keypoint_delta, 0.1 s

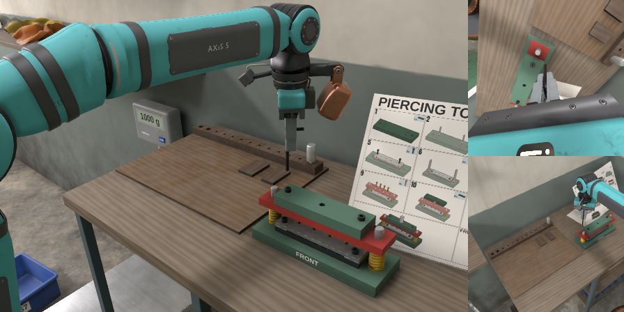R 90 371 778, 0 100 -1, 8 1 100, 5. Base. Camera 572, -3 45 89, 100 6 0

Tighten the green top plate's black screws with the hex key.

R505512551508499505493499493 B500500500
